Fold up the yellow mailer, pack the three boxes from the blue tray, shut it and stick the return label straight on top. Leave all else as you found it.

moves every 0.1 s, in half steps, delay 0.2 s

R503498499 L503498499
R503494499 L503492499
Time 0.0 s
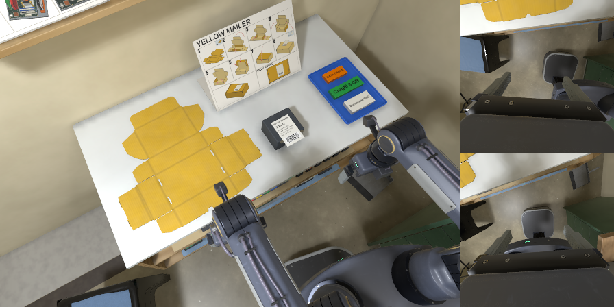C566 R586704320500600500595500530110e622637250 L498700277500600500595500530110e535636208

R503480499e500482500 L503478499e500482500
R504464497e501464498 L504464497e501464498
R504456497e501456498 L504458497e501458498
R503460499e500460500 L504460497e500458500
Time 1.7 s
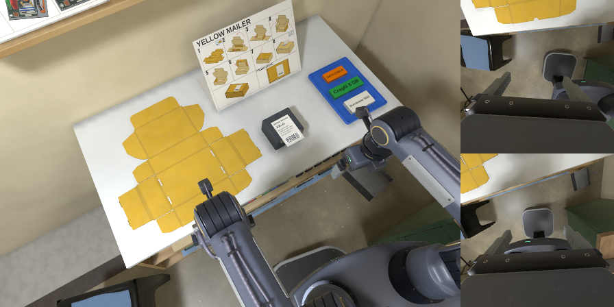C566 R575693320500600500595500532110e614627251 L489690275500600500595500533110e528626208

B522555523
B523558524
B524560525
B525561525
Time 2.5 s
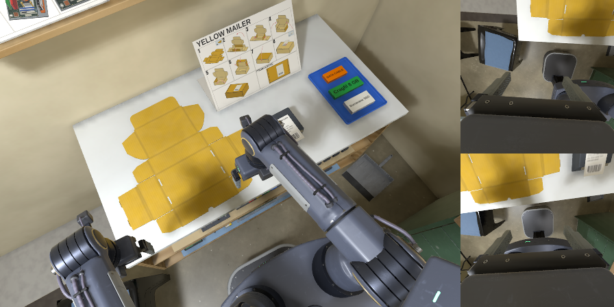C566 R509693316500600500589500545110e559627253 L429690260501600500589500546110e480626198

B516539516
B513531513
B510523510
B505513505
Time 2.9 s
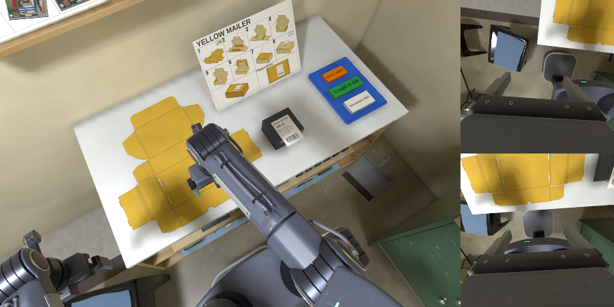C566 R483693311500600500586500550110e536627252 L407690251501600500586500550110e460626192

hold
hold
hold
hold
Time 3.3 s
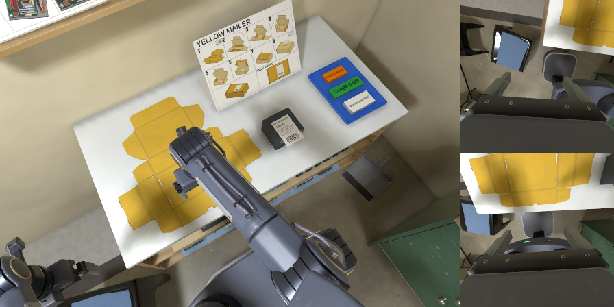C566 R478693310500600500586500551110e529627251 L402690249500600500586500552110e454626190

hold
hold
hold
hold
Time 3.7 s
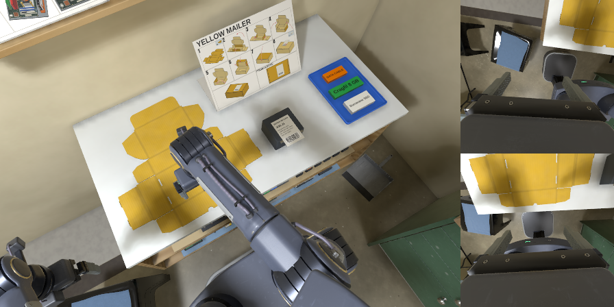C566 R478693310500600500586500551110e528627251 L402690249500600500586500552110e454626190

R503496499
R504488500503500504500
R507476504505500507500
R509464505506500510500
R510454508508500514500
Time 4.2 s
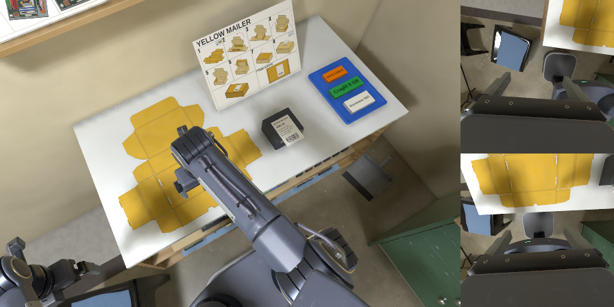C566 R478692310498600501586501551110e529627251 L402690249500600500586500552110e454626190

R515444510512498516500
R520436513513498518500
R523430515511500522500
R530426519511502525500
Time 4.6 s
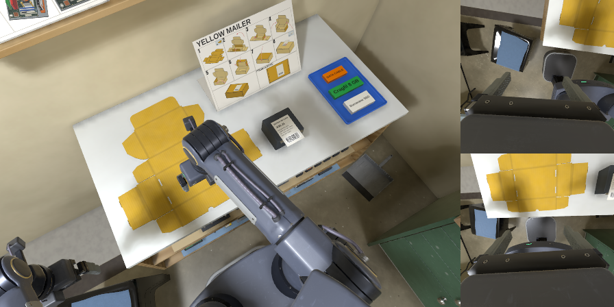C566 R480681312488599508585506552110e538624249 L402690249501600500586500552110e454626190

R535428524510502526500e584490514
R538434530506500526500e587492528
R542442539503502527500e585496536
R543452549502502526500e585500545
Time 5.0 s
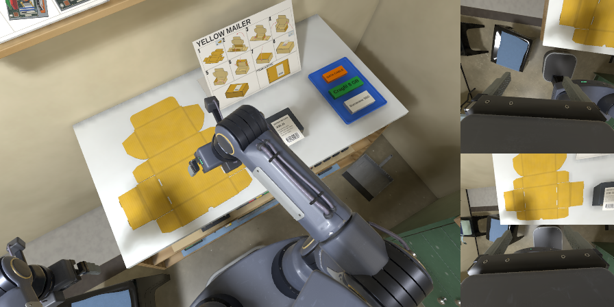C566 R486665317469594516583518553110e554622250 L402690249501600500586500552110e454626190

R540468556498504524500e578504557
R537486564495506522500e570510568
R531508572493506517500e557514578
R521530578489506512500e543516591
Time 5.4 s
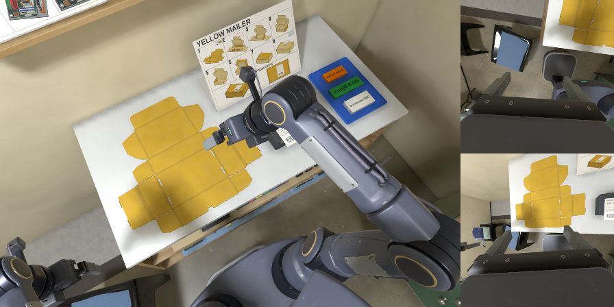C566 R495656329452586517579535551110e573622261 L403690249500600500586500552110e454625190

R508552580487504507500
R497572576487504502500e509520594
R485590567487504495500e491522594
R473602556488502489500e473522590
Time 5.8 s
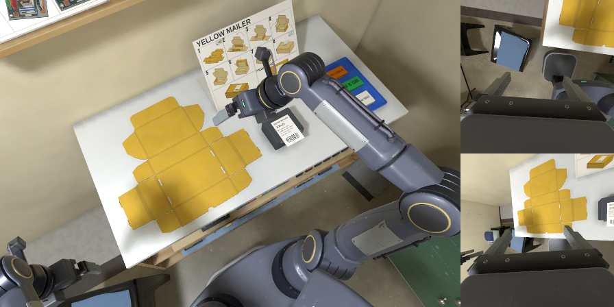C566 R498665346446583511578545544110e583625280 L403690249500600500586500552110e454626190

R468608546490500485500e461522583
R463614534494498483500e449522575
R463612521497496480500e441520561
R465608513498496478500e434518553
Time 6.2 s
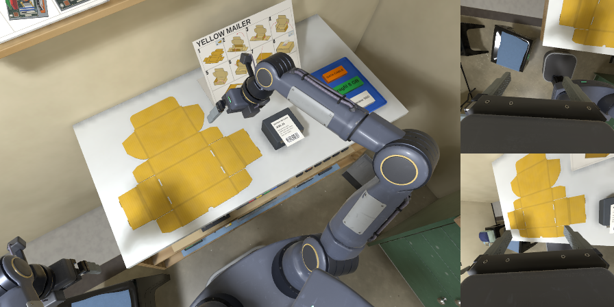C566 R492688358454589503582541540110e577630301 L402690249500600500586500552110e454626190

R467604507499494477500e427518544
R472594501504492477500e427516533
R476586498505492478500e430516523
R483572497506494481500e437514515
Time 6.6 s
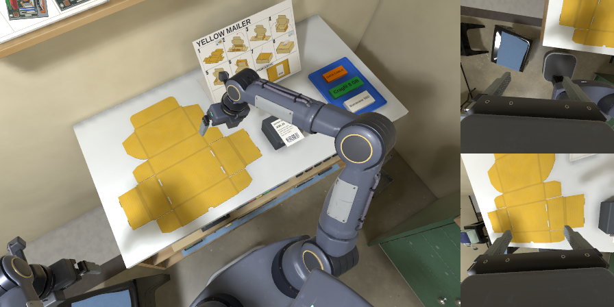C566 R484712361469595500586528543110e563635313 L402690249500600500586500552110e454626190

R488560498506494481500e442512509
R490548497507494483500e449510506
R493536496507494488500e461508501
R497526496505494491500e472506501
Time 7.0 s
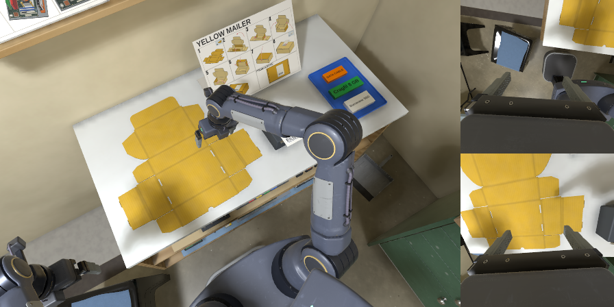C566 R480728361485599503587512548110e548638317 L402690249500600500586500552110e454626190

R499516497e481506501
R500506500501500498500
hold
R501498498
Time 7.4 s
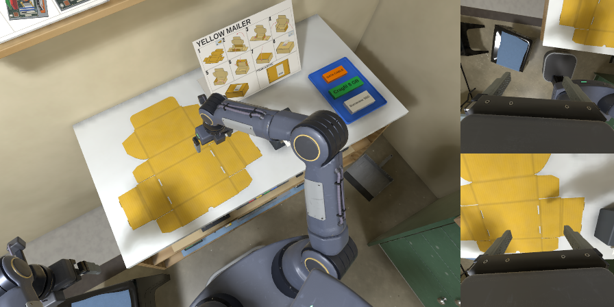C566 R479733361490599506586506551110e542639317 L402690249500600500586500552110e454626190

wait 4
R504496497
hold
hold
hold
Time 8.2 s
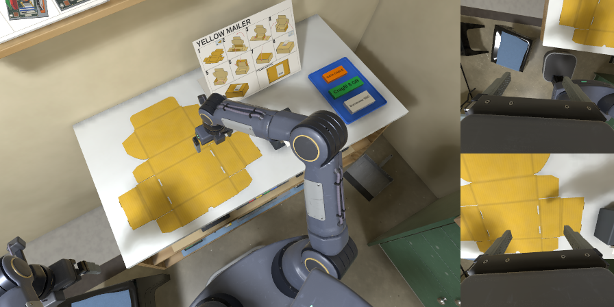C566 R479733361490599506586506551110e542639317 L402690249500600500586500552110e454626190

R502510513502500501460 L503530545503500499460
R504520525501500503460 L505562590504500500460
R502526533501500503460 L505574610506500501460
R502524529 L505570606508500502500
R505522528 L506570604508500502460
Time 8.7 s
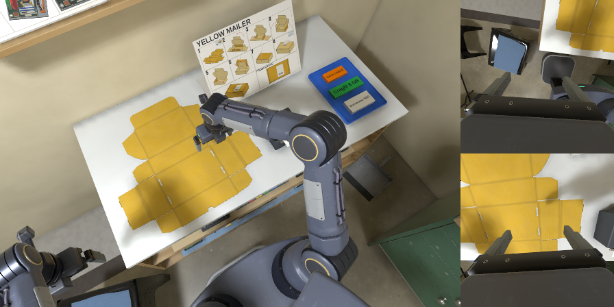C566 R479735363489599506586506551110e541641318 L403697259501600501586499551110e449625196

R505520528501500503460 L506570604509500500460
R502522529503500504464 L505570606509500500465
R502522529 L505570606
R502522529 L504572608506500501500
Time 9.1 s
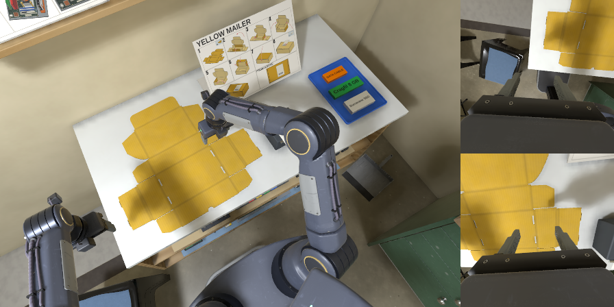C566 R479741370488599507586507551066e540645323 L403713282500600506586497551064e438627213

R504522530501500503500 L503570605509500500500
R504522530 L504570608509500500500
R503522527503500502500 L503568605508498502500
R502522529503500502500 L504572608508498502500
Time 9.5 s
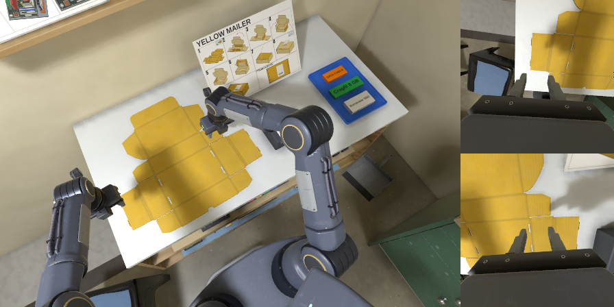C566 R479746377487599507586508551044e539650327 L404729306500600510586495551044e429635234

R502522529 L504572608508500502500
R502522529501500503500 L502570607508500502500
R503520527 L503564598508500502500
R503512515 L502538558506500501500
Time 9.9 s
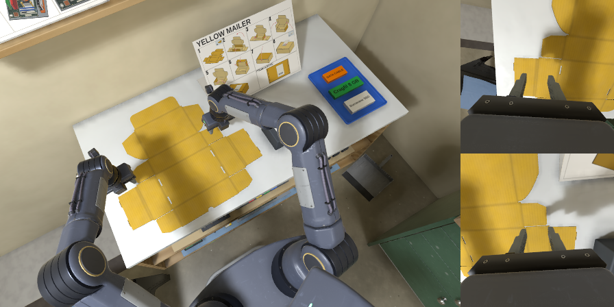C566 R480751384486599509585508551044e537655331 L405745329500599514585493551044e424648255

L501510519
hold
hold
hold
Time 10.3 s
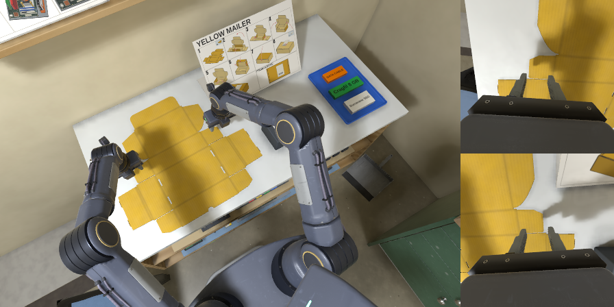C566 R480755388485598509585509551044e537658333 L405754343499599517586492551044e424658266

hold
hold
hold
L499496497
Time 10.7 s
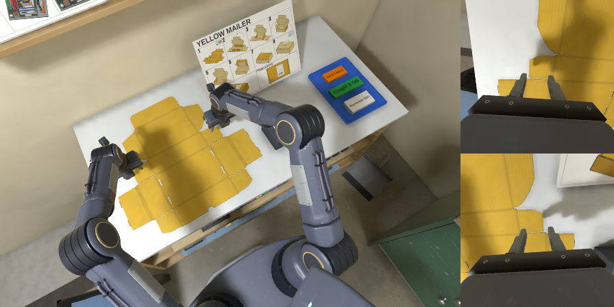C566 R480755388485598509585509551044e537658333 L405754343499598518586492551044e424658266

hold
L501498498
hold
R501510498 L501512498
R501532498 L502534497
R502552497 L500550496
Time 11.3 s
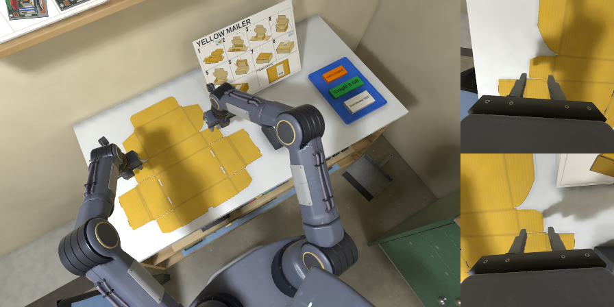C566 R480755388485598509585509551044e537658333 L405754343499598518586492551044e424658266

R500556496 L499554497
R500548496 L500550496
R500538496 L502540497
R501526498 L501524498
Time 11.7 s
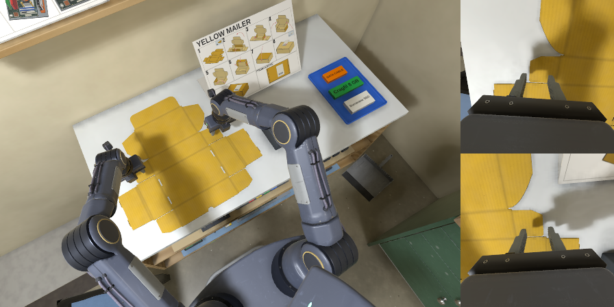C566 R480764388485598509585509551044e535663336 L405764343499598518586492551044e423662269

L499510497
hold
hold
R494506494 L508502502
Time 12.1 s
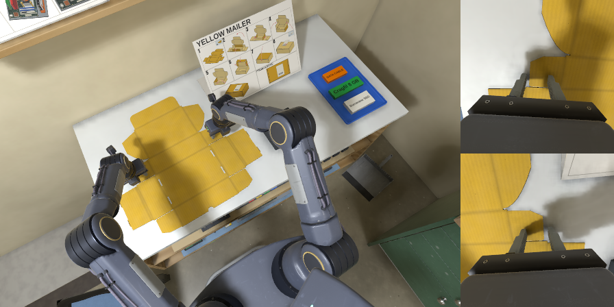C566 R480769387485598509585508551044e534665337 L405769342499598518586492551043e422665270

R489504491 L514500508
R486504488 L516500509
R484500487 L515496506
R484484487 L511480504
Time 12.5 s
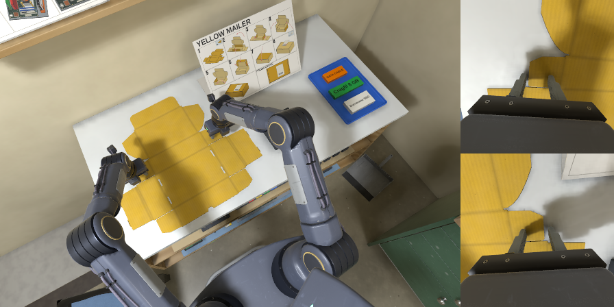C566 R480769387486599510586507551046e533665336 L406769343498598517585492551044e423665271

R485466490 L510462503
R483454486 L517452507
R479454484 L524454511
R474460481 L529458514
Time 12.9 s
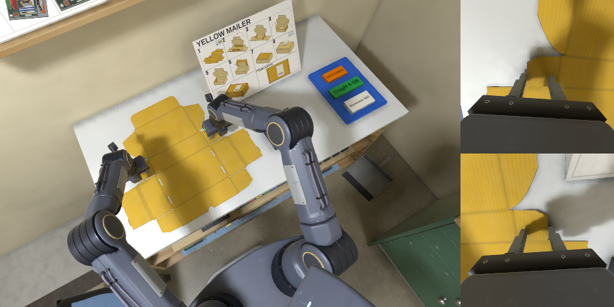C566 R478766386486599510586507551046e532664335 L407766344498599517586493551045e424663271

R469462478 L534462517502500497500
R458466472496498507500 L542466523504500493500
R448470466492500514500 L551472528507500488500
R437480461487500523500 L561480534513500477500
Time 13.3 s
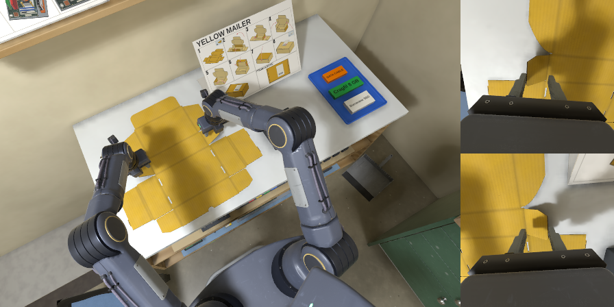C566 R474757384486599510586507551046e532659332 L411756346498598517586493551045e428659270

R435496457481498530500 L565494536517500469500
R439522462481498530500 L558518532517500469500
R450544467484500525500 L549540527515500474500
R467564477 L537560520507500488500
